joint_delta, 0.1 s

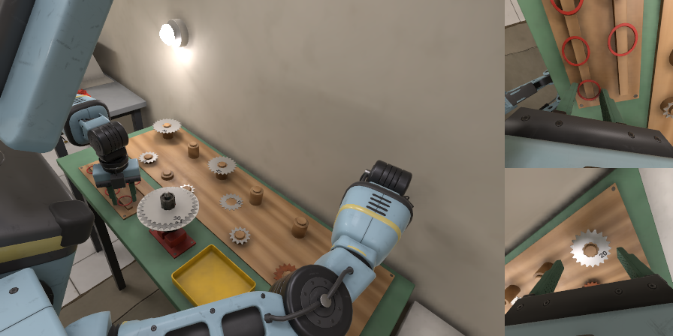R joints 108 32 -65 45 -109 99 -150, 661 -377 92, -1 1 -100, -34 -94 -1, 99. L joints 107 51 -93 134 80 -86 148, 358 186 24, 0 -2 -100, 90 -43 1, 41. Torso joints 414. Base. Camera 139 -455 652, 61 49 -62, 69 -72 10

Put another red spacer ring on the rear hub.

R500500500500500499499500 L526481525500543477502487
